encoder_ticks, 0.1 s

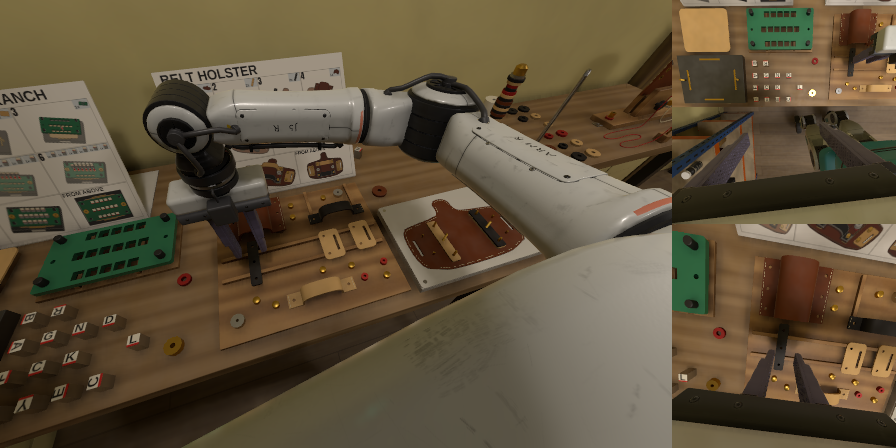R joints 83 10 -82 87 -97 97 85, 444 6 71, -1 -1 -100, -14 -99 1, 36. L joints 142 68 -100 118 126 -114 56, 300 310 314, 0 0 -100, 0 -100 0, 128. Torso joints 370. Base. Head -25 52. Camera 138 -31 474, 56 -27 -79, -43 -90 0
2993,2166,1110,3044,946,3148,3010,36,3667,2824,907,3385,3487,749,2681,128,370,0,0,2048,1759,2638

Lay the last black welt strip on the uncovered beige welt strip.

2975,2159,1097,3033,926,3124,3005,36,3667,2825,907,3385,3487,749,2680,128,370,0,0,2048,1761,2637
